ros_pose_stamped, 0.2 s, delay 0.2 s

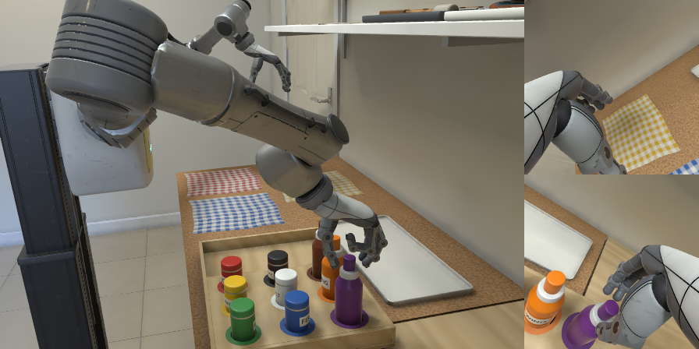R 454 -437 164, 5 4 -100, 99 -14 4, 38, tips 14 22 134, 26 77 136, 7 77 135, -11 44 69. L 513 291 373, 0 0 -100, -100 0 0, 104, tips 9 10 133, 25 -112 135, 7 -113 135, -11 -113 131. Base. Camera 135 -1095 568, 23 92 -32, 97 -26 -4
right_pose: {position: {x: 0.4543, y: -0.4368, z: 0.1635}, orientation: {x: -0.756, y: -0.654, z: -0.031, w: 0.001}}
right_gripper: {position: 0.0385}
right_thumb: {thumb_x: 0.0140, thumb_y: 0.0224, thumb_z: 0.1338}
right_index: {index_x: 0.0258, index_y: 0.0771, index_z: 0.1357}
right_middle: {middle_x: 0.0067, middle_y: 0.0771, middle_z: 0.1353}
right_ring: {ring_x: -0.0106, ring_y: 0.0436, ring_z: 0.0689}
left_pose: {position: {x: 0.5135, y: 0.2907, z: 0.3727}, orientation: {x: 0.707, y: -0.707, z: -0.001, w: 0.001}}
left_gripper: {position: 0.1037}
left_thumb: {thumb_x: 0.0088, thumb_y: 0.0099, thumb_z: 0.1331}
left_index: {index_x: 0.0249, index_y: -0.1125, index_z: 0.1348}
left_middle: {middle_x: 0.0065, middle_y: -0.1126, middle_z: 0.1353}
left_ring: {ring_x: -0.0114, ring_y: -0.1131, ring_z: 0.1313}
base: {forward: 0.0000, left: 0.0000, turn_left: 0.000}

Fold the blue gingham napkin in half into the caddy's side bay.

right_pose: {position: {x: 0.4542, y: -0.4373, z: 0.1706}, orientation: {x: -0.753, y: -0.658, z: -0.027, w: 0.001}}
right_gripper: {position: 0.0360}
right_thumb: {thumb_x: 0.0144, thumb_y: 0.0242, thumb_z: 0.1338}
right_index: {index_x: 0.0260, index_y: 0.0764, index_z: 0.1353}
right_middle: {middle_x: 0.0067, middle_y: 0.0764, middle_z: 0.1351}
right_ring: {ring_x: -0.0106, ring_y: 0.0436, ring_z: 0.0709}
left_pose: {position: {x: 0.5136, y: 0.2907, z: 0.3726}, orientation: {x: 0.707, y: -0.707, z: 0.000, w: 0.001}}
base: {forward: -0.0001, left: 0.0000, turn_left: 0.000}
